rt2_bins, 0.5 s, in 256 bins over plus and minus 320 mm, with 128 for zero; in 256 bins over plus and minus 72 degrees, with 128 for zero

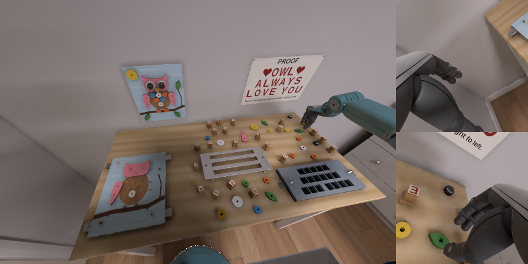R 581 -632 60, 0 0 -100, 84 -54 0, 32, tips 15 23 125, 21 70 126, 5 71 126. L 282 468 167, 0 0 -100, -98 -17 0, 96, tips 15 12 123, 21 -106 124, 4 -106 125. Base. Head -9 46. Camera 166 -12 518, 69 -10 -72, -15 -99 0

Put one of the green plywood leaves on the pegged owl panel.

0 129 128 124 128 128 128 169 128 128 128 128 128 128 128 128 128 128 128 128 128 128 128 0 128 128 128 128 128 128 128 128 128 128 128 128 128 128
